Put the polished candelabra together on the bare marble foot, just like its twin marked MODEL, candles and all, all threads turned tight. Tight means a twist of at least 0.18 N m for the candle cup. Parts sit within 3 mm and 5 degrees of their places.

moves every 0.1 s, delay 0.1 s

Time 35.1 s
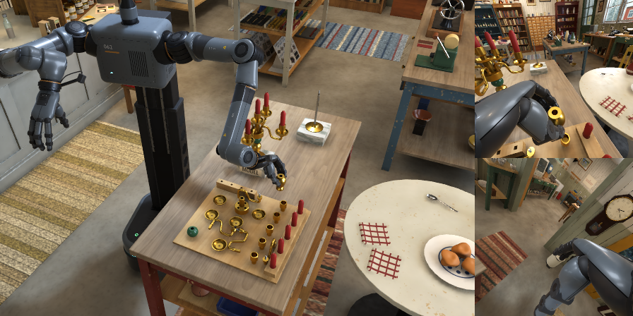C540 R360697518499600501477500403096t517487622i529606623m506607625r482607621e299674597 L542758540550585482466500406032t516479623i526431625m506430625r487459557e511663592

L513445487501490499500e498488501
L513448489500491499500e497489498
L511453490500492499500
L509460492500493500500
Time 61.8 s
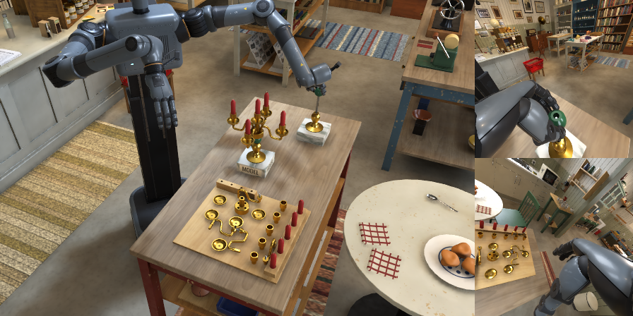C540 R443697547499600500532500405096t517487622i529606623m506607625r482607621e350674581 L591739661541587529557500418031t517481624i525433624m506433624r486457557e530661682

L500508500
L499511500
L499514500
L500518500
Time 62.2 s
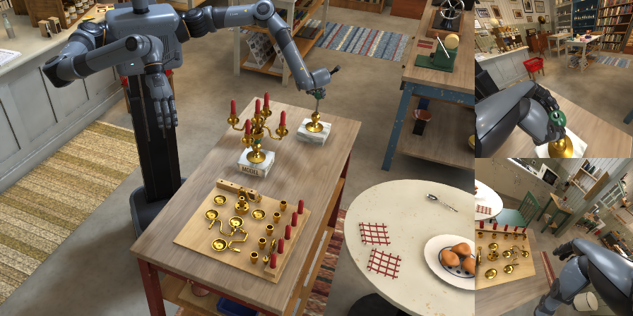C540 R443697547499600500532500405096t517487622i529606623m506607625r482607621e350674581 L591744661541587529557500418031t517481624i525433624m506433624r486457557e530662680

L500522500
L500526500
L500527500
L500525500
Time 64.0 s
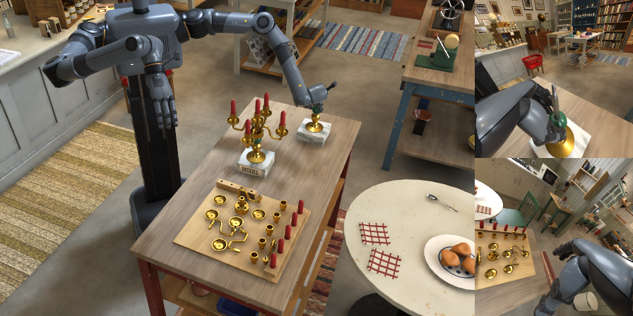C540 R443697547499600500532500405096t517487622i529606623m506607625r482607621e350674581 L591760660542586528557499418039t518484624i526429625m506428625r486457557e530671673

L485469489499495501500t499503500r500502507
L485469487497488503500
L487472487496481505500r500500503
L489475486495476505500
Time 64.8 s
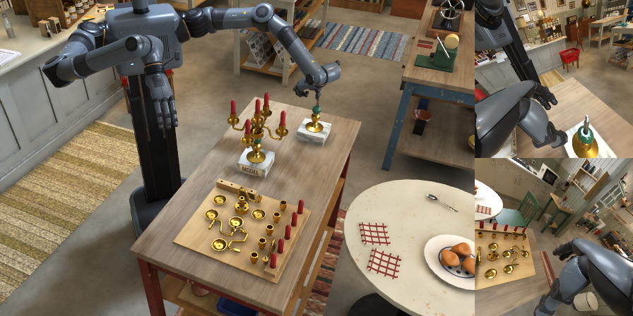C540 R443697547499600500532500405096t517487622i529606623m506607625r482607621e350674581 L579737650518593532588499453056t517490624i527417625m506417625r487460566e529663673

L488476488492472502500
L488477488491472501500
L487477488491472501500
L487477488491471500500e498483530
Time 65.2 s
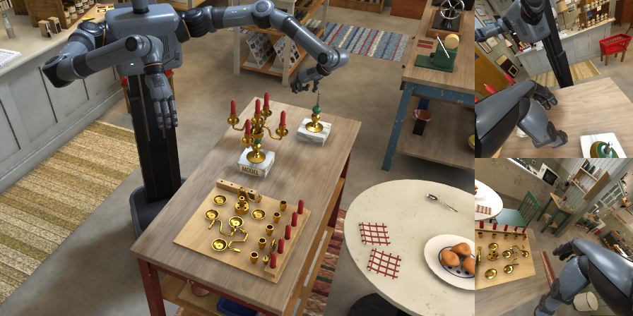C540 R443697547499600500532500405096t517487622i529606623m506607625r482607621e350674581 L573727644502597524600499494056t517490624i527417625m506417625r487460566e529660678

L486477487491471499500
L486477487491472498500
L486477488491472497500
L485477487492473496500
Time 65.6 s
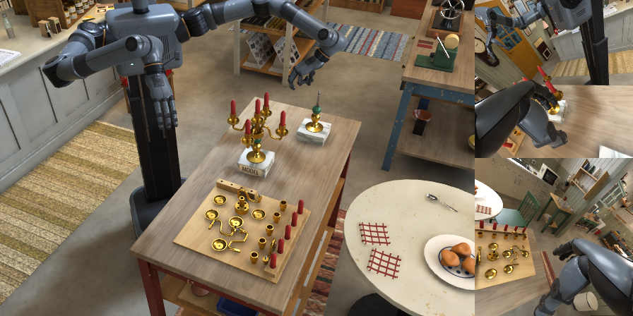C540 R443697547499600500532501405096t517487622i529606623m506607625r482607621e350674581 L567717638496599511594500535056t517490624i527417625m506417625r487460566e528654693

L485478487493476497500
L487480488495484498500
L489484489497491498500
L494491492
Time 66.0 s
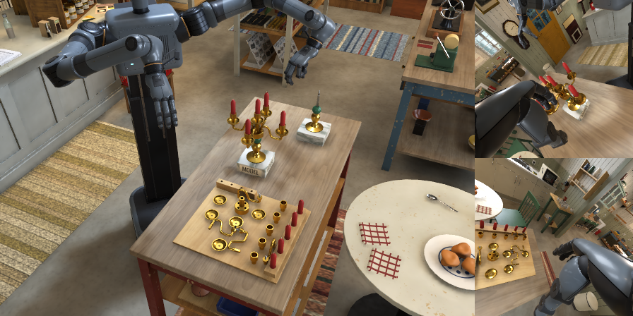C540 R443697547499600500532500405096t517487622i529606623m506607625r482607621e350674581 L561708633499600501576500564056t517490624i527417625m506417625r487460566e525653710

hold
hold
hold
hold
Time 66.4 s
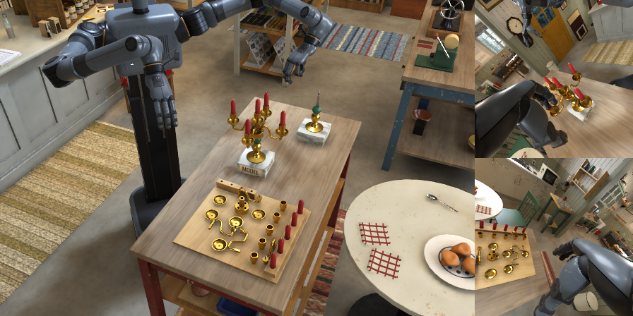C540 R443697547499600500532500405096t517487622i529606623m506607625r482607621e350674581 L559706631500600500574500567056t517490624i527417625m506417625r487460566e524653712

hold
L499500501
hold
hold
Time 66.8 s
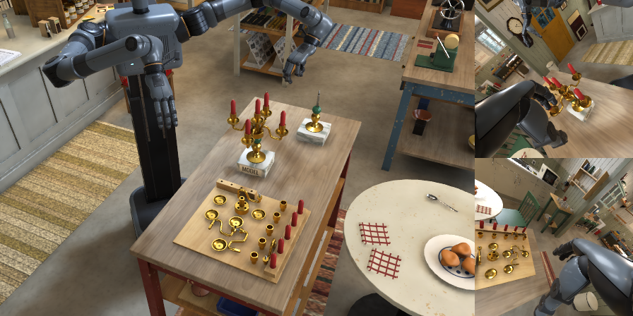C540 R443697547499600500532500405096t517487622i529606623m506607625r482607621e350674581 L559706631500600500574500567056t517490624i527417625m506417625r487460566e524653712

hold
B501500497
B504500487
B509500474
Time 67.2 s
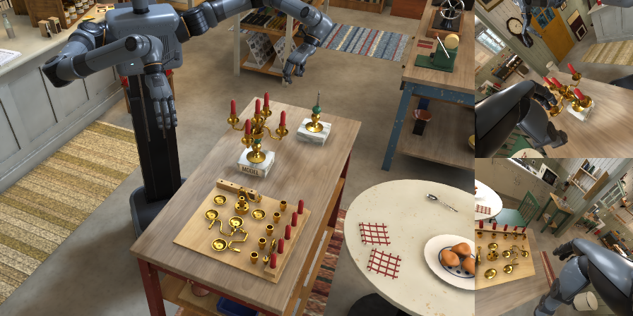C540 R442697546499600500532500405096t517487622i529606623m506607625r482607621e350674581 L559706630500600500575500566056t517490624i527417625m506417625r487460566e524653711

R498501497 L499500496 B515500462
R497502495 L498500494 B519499454
B522499448
B524499442
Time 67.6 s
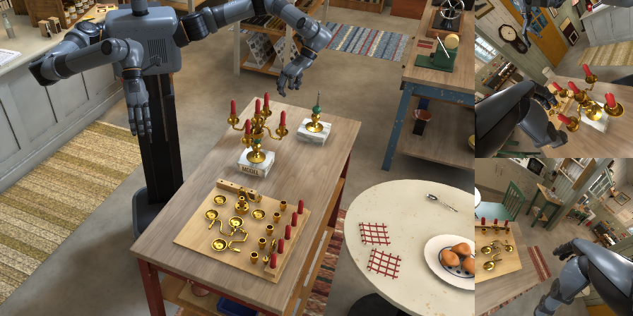C540 R422697535499600500518500402096t517487622i529606623m506607625r482607621e337674582 L550706600500600500584501555056t517490624i527417625m506417625r487460566e528653690

R499499501 L499500500 B525499438
L499499501 B526499434
B526499434
B525499437
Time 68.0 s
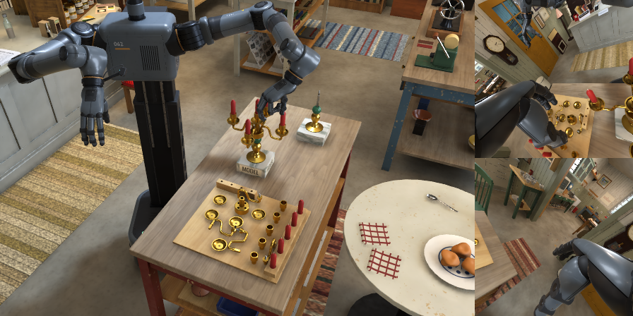C540 R390696522499600500496500400096t517487622i529606623m506607625r482607621e318674587 L529706559500600500593501536056t517490624i527417625m506417625r487460566e527653652

B523499442
B520500450
L501499503 B516500459
R502498503 B511500469
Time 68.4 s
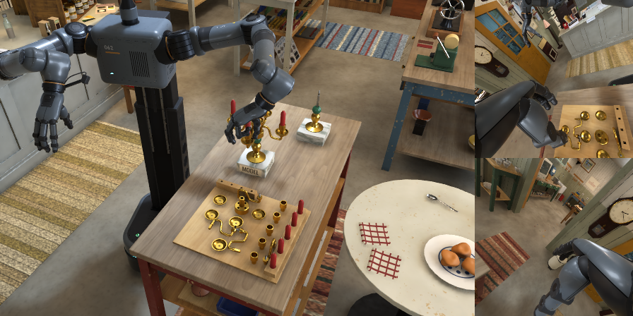C540 R362697516500600501478501402096t517487622i529606623m506607625r482607621e301674594 L505706527500600500598500518056t517490624i527417625m506417625r487460566e519653618

L503499504 B506500480
R502499502
R503499502 L503500503
hold
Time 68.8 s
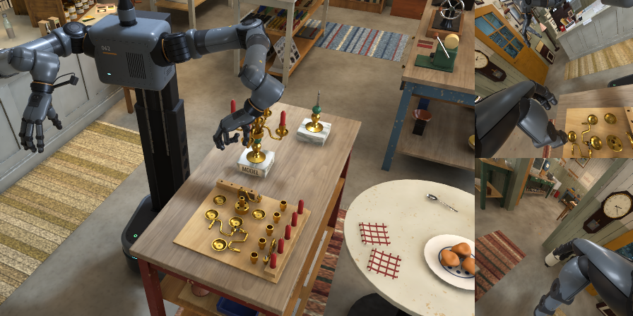C540 R355697516500600501474501403096t517487622i529606623m506607625r482607621e297674597 L499706521500600500599500514056t517490624i527417625m506417625r487460566e515653608

hold
hold
L498501500i500501500m500501500 B500500500
L500507502500497500500t500496500i500505500m500505500
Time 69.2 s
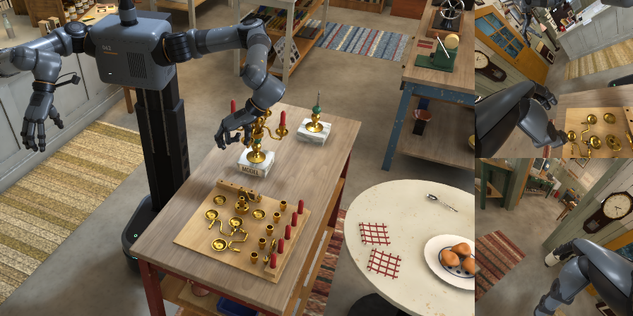C540 R356697517499600501474500403096t517487622i529606623m506607625r482607621e297674597 L499706522500600500599500514056t517490624i527417625m506417625r487460566e515653608

L502515504500493500500
L503521506500485500500t500496500i500505500m500505500
L503524507500478500500t500496500i500504500m500505500
L502524507499474500500t500496500
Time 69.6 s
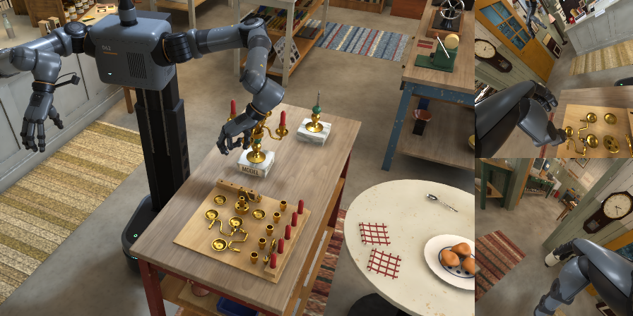C540 R356697516499600501474500403096t517487622i529606623m506607625r482607621e297674597 L500713524500600500595500530047t517486624i526423625m506422625r487460566e516654612

L501522506499473500500t500500499i500501500m500501500
L501520505499472500500t500496499i500503499m500502499
L501520505499471500500t500498500i500501500m500500499
L501521506500472500500t500497500i500501500m500502500
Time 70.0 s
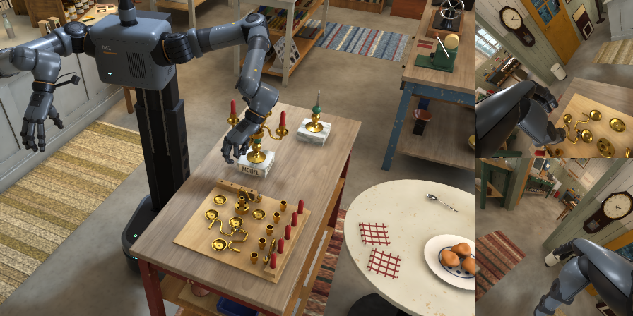C540 R356697517499600501474500403096t517487622i529606623m506607625r482607621e297674597 L501723526500600500575500567041t517483623i526426624m506425624r487460566e518655624

L502521506500472500500t500494500i500502500m500503500r500500498
L502521505499471500500t500500501i500499500m500499500r500500501e496492515
L502520505499472500500t500501500m500498500r500500501e496490510
L501519505499474500500e496489505
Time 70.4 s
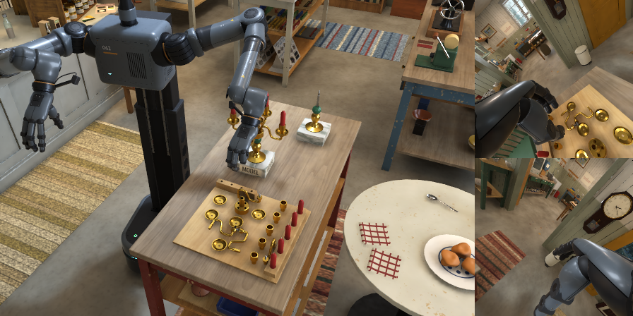C540 R356697517499600501474500403096t517487622i529606623m506607625r482607621e297674597 L502733528500600501539499592037t517479624i526426624m506426624r487460566e517653632

L500518505500476500500
L500519505500476500500
L500519505500475500500
L501520505499474500500
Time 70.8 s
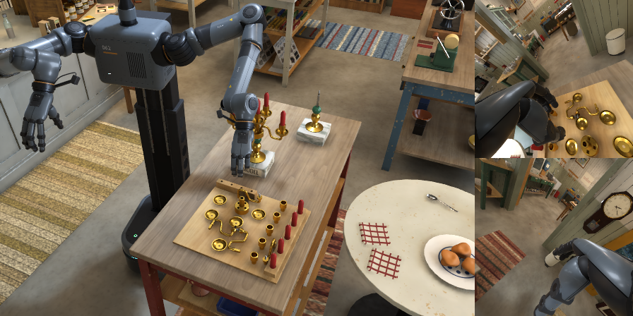C540 R356697517499600501474500403096t517487622i529606623m506607625r482607621e297674597 L503741530501600501502499600040t517481623i526425624m506425624r487460567e516650632

L501520504499473500500
L501520504499472500500
L502520504499471499500
L502521504500471499500
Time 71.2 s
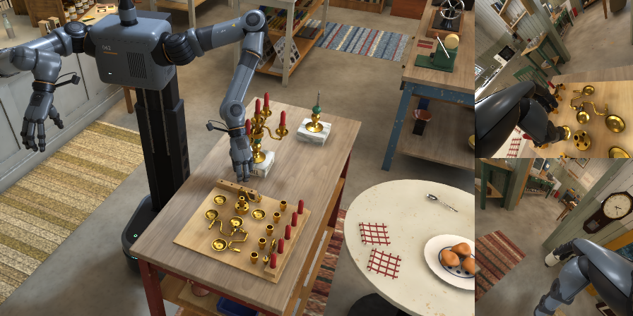C540 R356697517499600501474500403096t517487622i529606623m506607625r482607621e297674597 L504750532501600500461501592040t517481623i526425624m506425624r487460567e518654629

L501521504500471500500
L501520504500472500500
L502521504500472500500
L502522504500471500500
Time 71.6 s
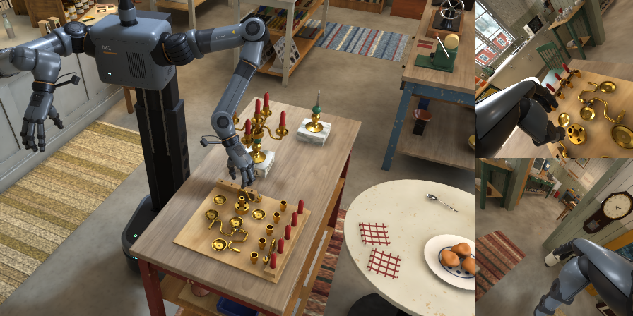C540 R356697517499600501474500403096t517487622i529606623m506607625r482607621e297674597 L505759534501600500426501567040t517481623i526425624m506425624r487460567e518656618

L501523504500471500500
L501523504500474499500
L502523505501479499500
L501521504501485500500
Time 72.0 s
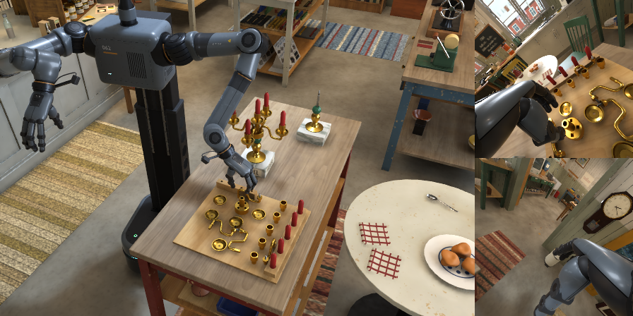C540 R356697516499600501474500403096t517487622i529606623m506607625r482607621e297674597 L505769536502600499405502533040t517481623i526425624m506425624r487460567e515659602

L501516503500491500500
L501510502
hold
hold
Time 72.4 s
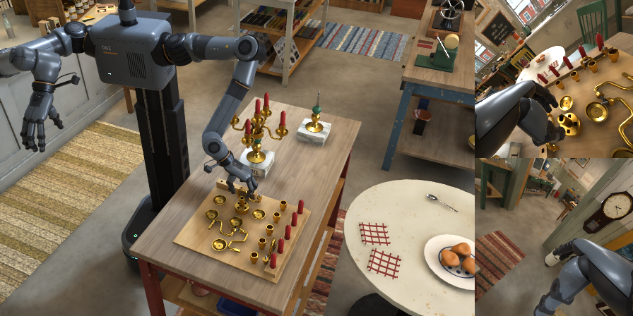C540 R356697516499600501474500403096t517487622i529606623m506607625r482607621e297674597 L506775536502600500402502521040t517481623i526425624m506425624r487460567e513662595

hold
hold
hold
L500499499
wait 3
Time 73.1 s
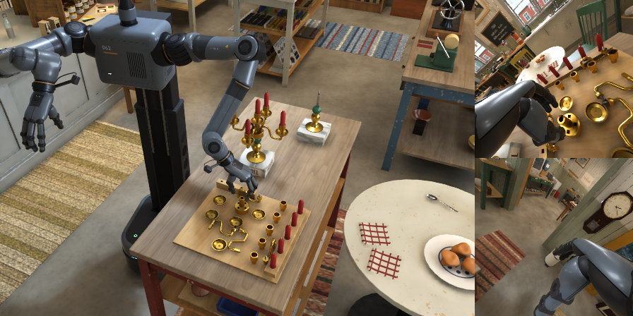C540 R356697517499600501474500403096t517487622i529606623m506607625r482607621e297674597 L506775536502600500402502522040t517481623i526425624m506425624r487460567e513662595

L501506499e501507499
L502513499499499501500e500511496
L502519500e498511492
L500519499
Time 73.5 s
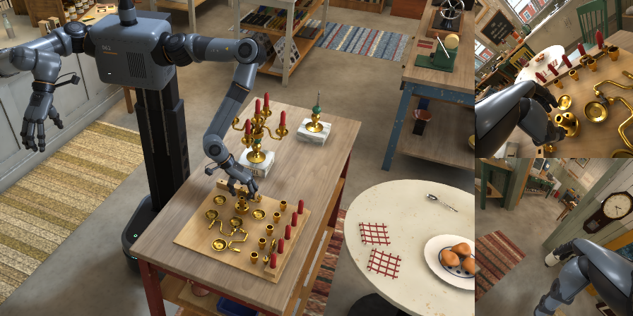C540 R356697517499600501474500403096t517487622i529606623m506607625r482607621e297674597 L506779536501600499402501521040t517481623i526425624m506425624r487460567e513664594

L500515500
L500510500
hold
hold
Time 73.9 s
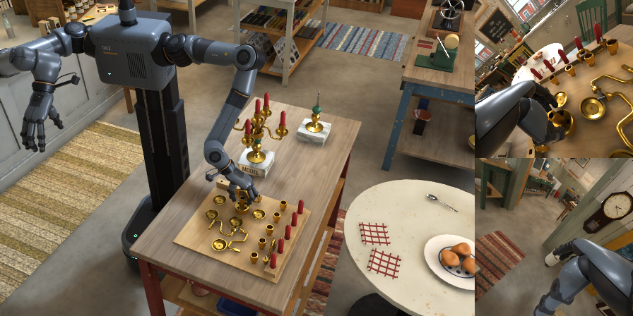C540 R356697516499600501474500403096t517487622i529606623m506607625r482607621e297674597 L506785536501600499402501521040t517481623i526425624m506425624r487460567e512668591

hold
L500500500t500495500i500504500m500504500
hold
Lt500495500i500504500m500505500
